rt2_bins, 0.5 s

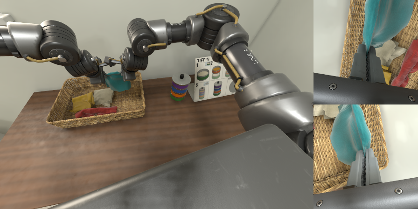R 624 -6 280, 66 29 -69, 74 -10 66, 3. L 639 89 276, 65 -10 -75, -75 11 -66, 3. Base. Camera 120 -23 643, 56 -19 -81, -32 -95 0

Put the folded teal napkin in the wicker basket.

0 173 125 123 121 122 121 246 174 125 121 122 120 122 250 128 128 128
